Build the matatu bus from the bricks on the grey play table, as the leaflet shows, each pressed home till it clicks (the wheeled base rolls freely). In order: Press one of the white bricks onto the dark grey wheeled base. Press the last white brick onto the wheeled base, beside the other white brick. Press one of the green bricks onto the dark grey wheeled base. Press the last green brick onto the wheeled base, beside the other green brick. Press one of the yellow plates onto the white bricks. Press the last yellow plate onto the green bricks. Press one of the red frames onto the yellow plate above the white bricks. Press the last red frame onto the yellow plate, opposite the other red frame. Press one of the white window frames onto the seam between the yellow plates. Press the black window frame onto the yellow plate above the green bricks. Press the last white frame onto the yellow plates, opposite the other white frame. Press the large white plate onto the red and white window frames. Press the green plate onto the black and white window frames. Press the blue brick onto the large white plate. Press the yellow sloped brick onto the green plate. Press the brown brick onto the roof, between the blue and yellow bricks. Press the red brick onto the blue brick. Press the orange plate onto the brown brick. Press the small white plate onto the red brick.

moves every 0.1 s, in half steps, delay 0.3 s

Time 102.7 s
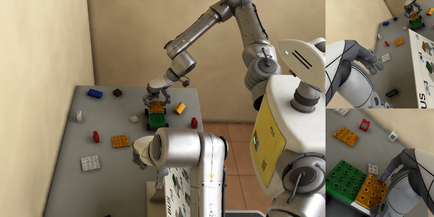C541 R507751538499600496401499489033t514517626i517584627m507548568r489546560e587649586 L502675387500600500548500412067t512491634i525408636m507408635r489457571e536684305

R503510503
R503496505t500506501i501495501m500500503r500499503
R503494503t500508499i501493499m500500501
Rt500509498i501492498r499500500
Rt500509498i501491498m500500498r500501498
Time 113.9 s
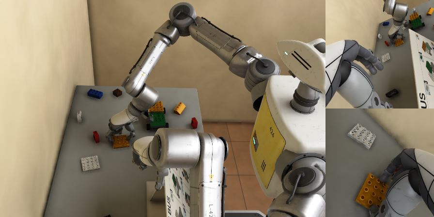C541 R471764498500600500402500478033t514517626i516584628m507548573r489545565e531660563 L502675387500600500548500412067t512491634i525408636m507408635r489457571e536684305

R559436539500504500500t500508499i501493498m500500497
R573452549500504500500t500508499i501492498r500501498
R582468554501506498500t500508498m500501498r500501498e585476545
R589484558501506498500t501509498m500501498e592484543
R590494561501506498500t500509498r500500498
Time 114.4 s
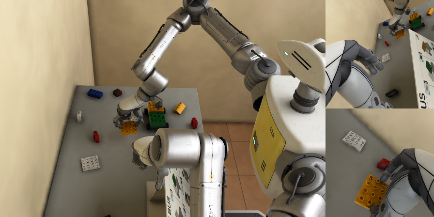C541 R479750503500600500402500481033t514517626i516584628m507548571r489546563e543651570 L502675387500600500548500412067t512491634i525408636m507408635r489457571e536684305

R583504557
R571510547501504498500
R547514531
R524514516t500508499
R511508505
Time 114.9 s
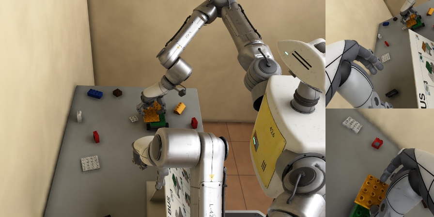C541 R503746520500600501401500486034t514517626i516584627m507549568r489546560e569648582 L503675387500600500548500412067t512491634i525408636m507408635r489457571e536684305

hold
hold
R502498499500502500500
hold
hold
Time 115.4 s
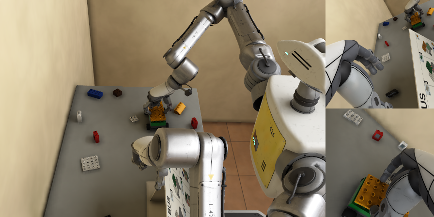C541 R508749523500600501401500487034t514517626i516584627m507549568r489546560e577649584 L502675387500600500548500412067t512491634i525408636m507408635r489457571e536684305

R501500502487500500500
R503502505475500501500
R503506505481502500500
R502510501
R501508498498500501500
